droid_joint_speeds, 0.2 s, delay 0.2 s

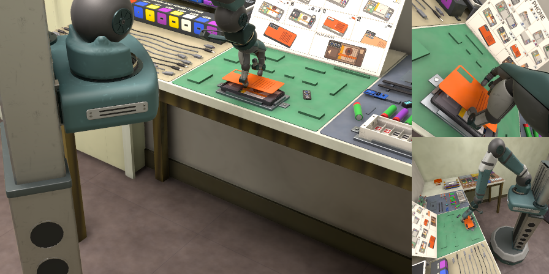R joints -32 43 123 -23 -7, 476 272 37, 5 -5 -100, 80 61 0, 38, tips 15 11 115, 15 83 117, 6 45 65. Torso joints 694. Base. Camera -100 -1131 767, 26 82 -51, 95 -30 0

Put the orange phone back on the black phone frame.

[0.01, 0.00, 0.01, 0.00, -0.01, 0.76, 0.000, 0.000, 0.000, 0.000, 0.000, 0.000, 0.000, 0.000, 0.000, 0.000, 0.000, 0.000, 0.00]
